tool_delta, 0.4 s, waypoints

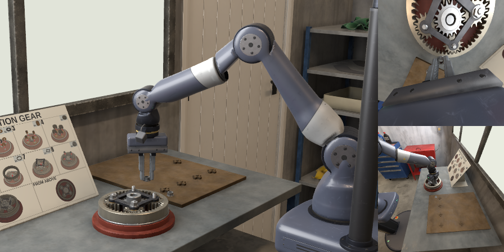R -108 566 1623, 0 100 0, -99 0 -16, 16. Base. Camera 673, 1 25 97, 100 -2 0

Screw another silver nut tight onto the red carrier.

R512527487499500427484 B500500500
